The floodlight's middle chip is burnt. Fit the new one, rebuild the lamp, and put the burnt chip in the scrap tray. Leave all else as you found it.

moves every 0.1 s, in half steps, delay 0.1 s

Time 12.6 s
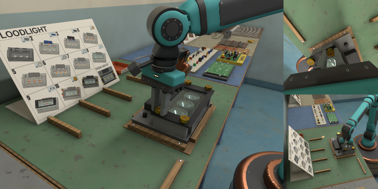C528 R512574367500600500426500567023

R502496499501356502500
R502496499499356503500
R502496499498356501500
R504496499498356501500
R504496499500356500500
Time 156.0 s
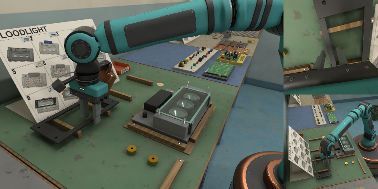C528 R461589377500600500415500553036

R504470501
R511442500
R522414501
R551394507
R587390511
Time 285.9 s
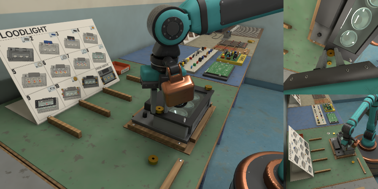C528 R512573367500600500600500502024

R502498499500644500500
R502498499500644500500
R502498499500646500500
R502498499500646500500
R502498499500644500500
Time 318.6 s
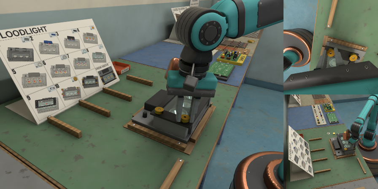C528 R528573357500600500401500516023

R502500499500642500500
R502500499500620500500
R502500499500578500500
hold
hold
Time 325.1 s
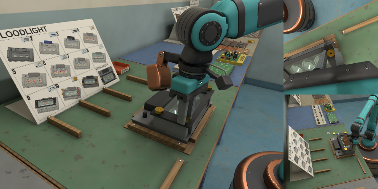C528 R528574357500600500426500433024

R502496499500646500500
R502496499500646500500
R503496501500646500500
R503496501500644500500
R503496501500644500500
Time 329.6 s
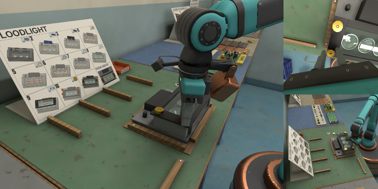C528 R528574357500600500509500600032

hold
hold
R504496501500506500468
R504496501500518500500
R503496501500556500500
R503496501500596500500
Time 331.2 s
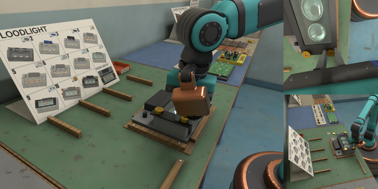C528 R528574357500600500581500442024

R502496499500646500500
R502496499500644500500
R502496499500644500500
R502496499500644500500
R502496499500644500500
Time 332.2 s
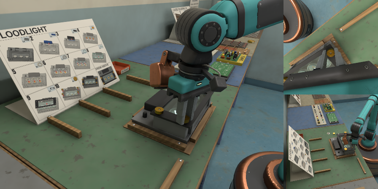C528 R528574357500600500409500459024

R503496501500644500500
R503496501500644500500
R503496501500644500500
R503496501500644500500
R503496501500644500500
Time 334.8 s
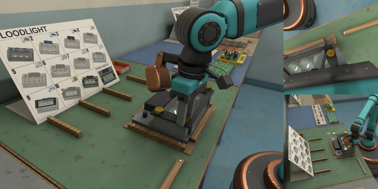C528 R528574357500600500446500416032

R502498499500356500500
R502498499500356500500
R502496499500356500500
R502496499500354500500
R503496501500354500500
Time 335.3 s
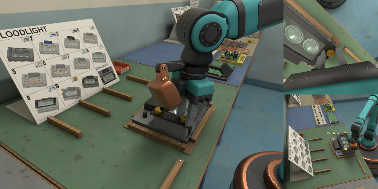C528 R528574357500600500546500411032

R503498501500356500500
R503498501500356500500
R502498499500356500500
R502498499500356500500
R502498499500356500500
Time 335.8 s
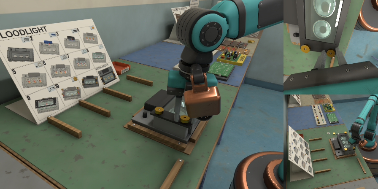C528 R528574357500600500600500495032

R502498499500356500500
R502496499500356500500
R502496499500356500500
R502496499500356500500
R502498499502388499500
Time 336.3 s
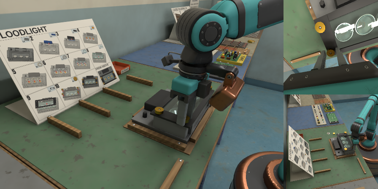C528 R528574357500600500554501584032

R502498499502434499500
hold
R504496501500492500500
hold
hold
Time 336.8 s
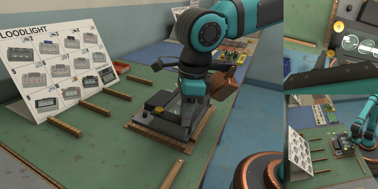C528 R528574357500600500507500600032

R502498499
hold
hold
R502498499
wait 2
R502498499500506500468
R502498499500518500500
R502498499500558500500
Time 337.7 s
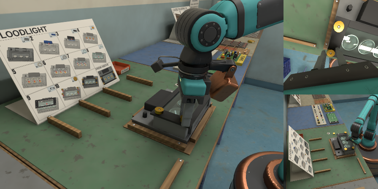C528 R528574357500600500508500600029

R502498499500598500500
R502498499500628500500
R502498499500640500500
R502498499500642500500
R502498499500644500500
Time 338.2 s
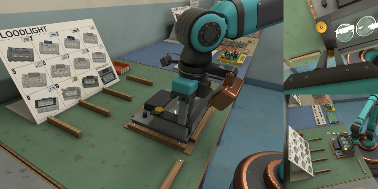C528 R528574357500600500567500574023

R502498499500644500500
R502498499500644500500
R502498499500644500500
R502498499500644500500
R502498499500644500500
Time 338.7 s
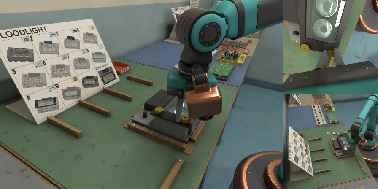C528 R528574357500600500598500479023

R502498499500644500500
R502498499500646500500
R502498499500646500500
R500498500500644500500
R500498500500644500500
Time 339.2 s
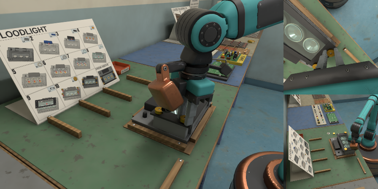C528 R528574357500600500531500405023

R500498500500644500500
R500498500500644500500
R500498500500644500500
R500498500500646500500
R500498500500646500500
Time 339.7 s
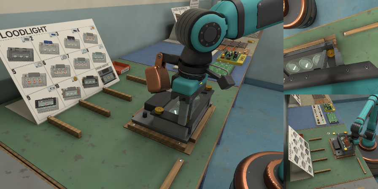C528 R528574357500600500434500425023

R500498500500644500500
R502498499500644500500
R502498499500644500500
R502498499500644500500
R502498499500644500500
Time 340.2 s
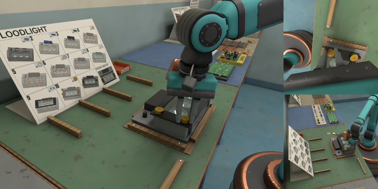C528 R528574357500600500405500530023

R503498501499644498500
R503498501499612498500
R502498499500566500500
hold
R502498499500508500500
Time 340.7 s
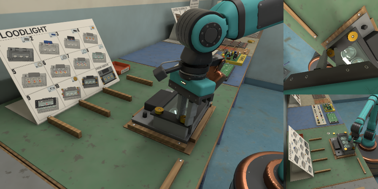C528 R528574357500600500455500589023

hold
hold
R502498499500494500510
R502498499500482500509
R502498499500444500500
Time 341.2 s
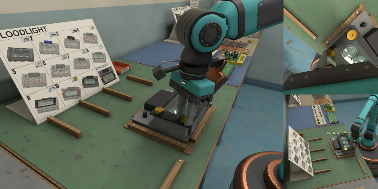C528 R528574357500600500456500590033

R503496501500404500500
R503496501500374500500
R503496501500362500500
R504498499500358500500
R504498499501358502500
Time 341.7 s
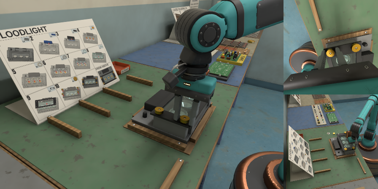C528 R528574357500600500410500545032

R504498499501358502500
R502496499501358502500
R502496499500356500500
R502498499500356500500
R503498501500356500500
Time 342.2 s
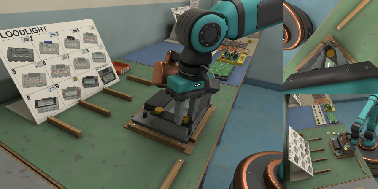C528 R528574357500600500422500438032

R503498501500358500500
R503496501500358500500
R502496499498358501500
R502496499498358501500
R504498499498358501500
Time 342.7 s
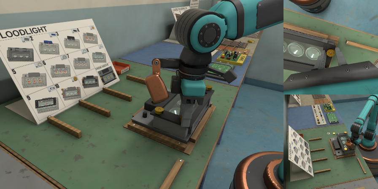C528 R528574357500600500503500400032

R504498501500356500500
R503498501500356500500
R502496499500356500500
R502498499500366500500
R502498499500404500500
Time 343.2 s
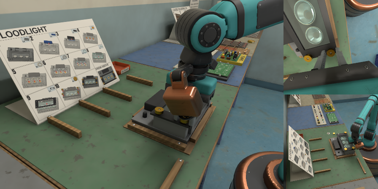C528 R528574357500600500588500452032

R502498499500448500500
hold
hold
hold
hold
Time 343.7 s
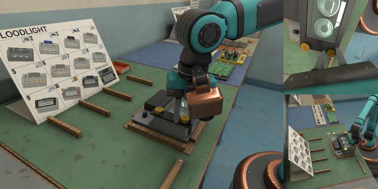C528 R528574357500600500600500492032

hold
hold
R504496501
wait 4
R503498501500506500468
R503496501500518500500
R503498501500554500500
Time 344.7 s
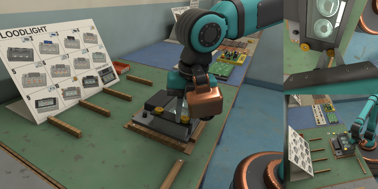C528 R528574357500600500599500489024

R503498501500594500500
R502498499500622500500
R502498499500634500500
R502498499500638500500
R503498501500640500500
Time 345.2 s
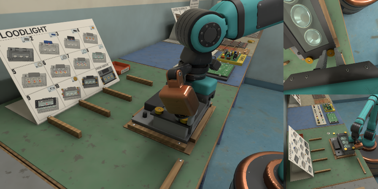C528 R528574357500600500561500421024

R503498501500640500500
R503498501500640500500
R503498501500638500500
R503498501500638500500
R503498501500640500500
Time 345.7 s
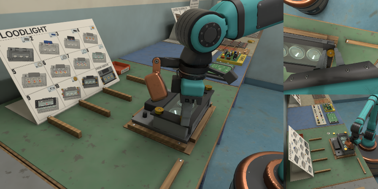C528 R528574357500600500475500403024

R503498501500640500500
R503498501500640500500
R503498501500640500500
R503498501500640500500
R503498501500640500500
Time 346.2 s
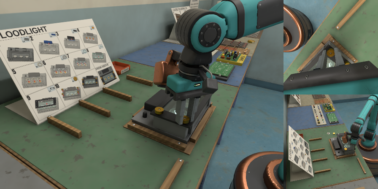C528 R528574357500600500405500470024

R503498501500638500500
R502498499500632500500
R502498499500596500500
hold
hold
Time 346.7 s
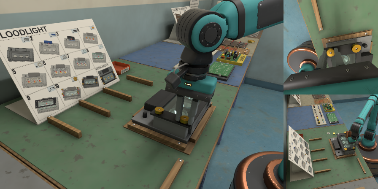C528 R528574357500600500415500553023

hold
hold
R502498499500504500500
hold
R502496499500504500521
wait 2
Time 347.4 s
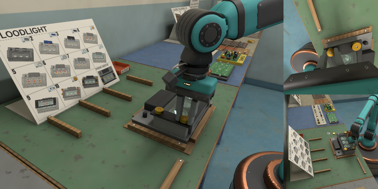C528 R528574357500600500418500557035

hold
R502492499
R502486499
R502478499
R504470499
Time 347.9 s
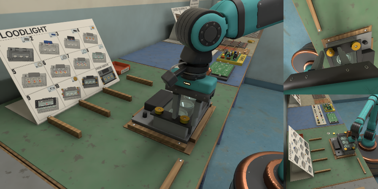C528 R528573357500600500418500558044

R507462514500486500500
R515454541500460500500
R527456580500438500500
R537464614500426500500
R546476639501422502500
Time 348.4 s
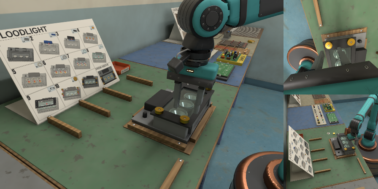C528 R531565365500600499407500538044

R551488652501420502500
R553494657503420501500
R551498658502420499500
R551498658502422499500
R552498660502422499500
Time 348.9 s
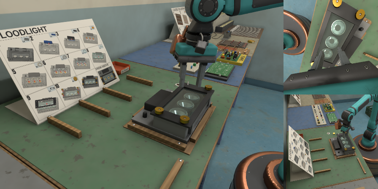C528 R539564393500600499401500487044

R554500659503420501500
R553506657503420501500
R548518649503420501500
R542530634503420501500
R536542610502420499500
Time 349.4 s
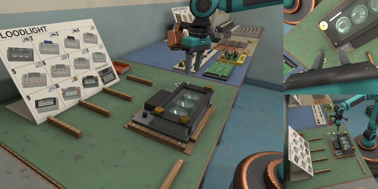C528 R548565426500600499424499435044

R528552582502420499500
R519556553502428499500
R511550530503444501500
R507536514503462501500
hold
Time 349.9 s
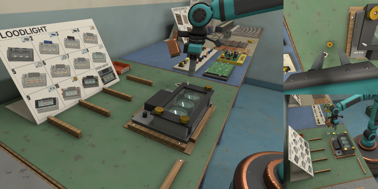C528 R553576443500600500471500404044

R503506501500492500500
R502500499
hold
hold
R502518499500518500500
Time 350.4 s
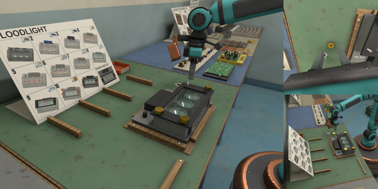C528 R553578443500600500476500403044

R504542499500534500500
R502564499500534500500
R502570499
R502562499
R502548499
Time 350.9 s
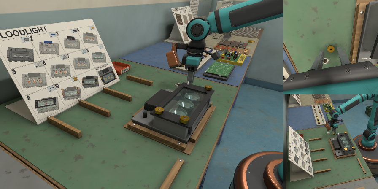C528 R553588443500600500461500408044

R504528499
hold
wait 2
R502498499
hold
R502498499500500500460
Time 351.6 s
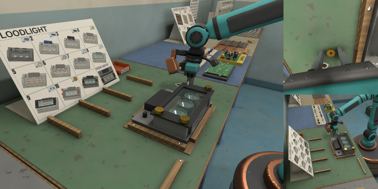C528 R554593443500600500460500408044

R502498499500500500460
R502498499500500500462
hold
R502490499
R502478499
R502460499
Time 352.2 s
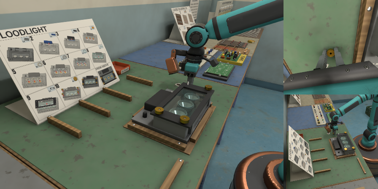C528 R554593443500600500460500408023

R502440499
R502428499500476500500
R501424497500432500500
R500422494500392500500
R498416490500368500500
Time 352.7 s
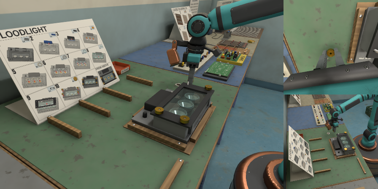C528 R554582443500600500473500404023

R495412481500360500500
R490416467500356500500
R484428455500354500500
R479446444500354500500
R477466438498354501500
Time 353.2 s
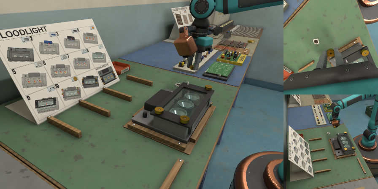C528 R552565438500600501566501425023

R477482438497354499500
R479492442499354498500
R480498445500354500500
R485500452500354500500
R487500458500354500500
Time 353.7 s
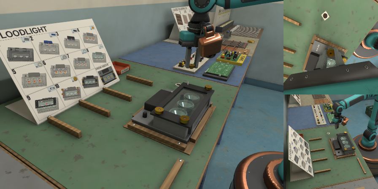C528 R547561426500600500598500521023

R490502465500368500500
R490504472500398500500
R494506479500434500500
R498504488500466500500
hold
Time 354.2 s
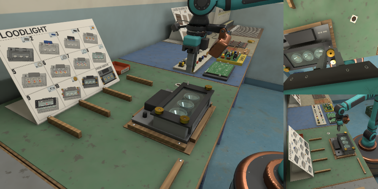C528 R544562419500600500549500587023

hold
R502496499498498501500
hold
hold
hold
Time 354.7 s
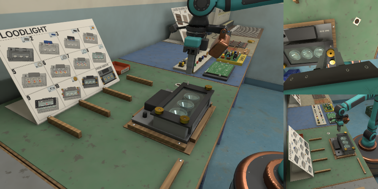C528 R544563418500600500543500590023

R504512499
R504528499
R502540499
R502544499
R502540499
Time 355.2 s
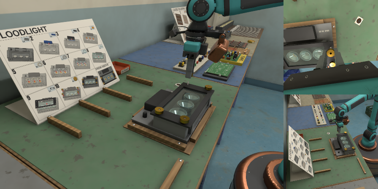C528 R544568418500600499543501590023

R504534499
R502520499
hold
hold
hold
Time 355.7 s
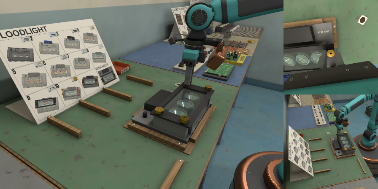C528 R544573418500600499543500590023

hold
R503498501500504500500
R503498501500516500500
R503498501500554500500
R503498501502594499500
R503498501500624500500
R503498501500636500500
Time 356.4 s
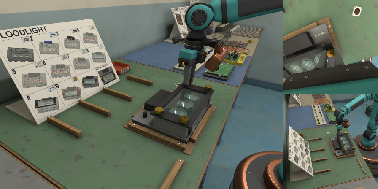C528 R544573418500600500577500563023

R502498499500638500500
R502498499500638500500
R502498499500640500500
R502498499500640500500
R502498499500640500500
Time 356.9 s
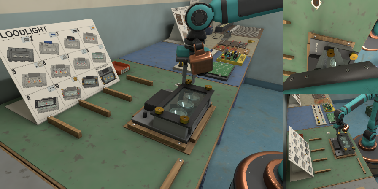C528 R544573418500600500598500478023

R502498499500640500500
R500498500500640500500
R500498500500640500500
R500498500500638500500
R500498500500638500500
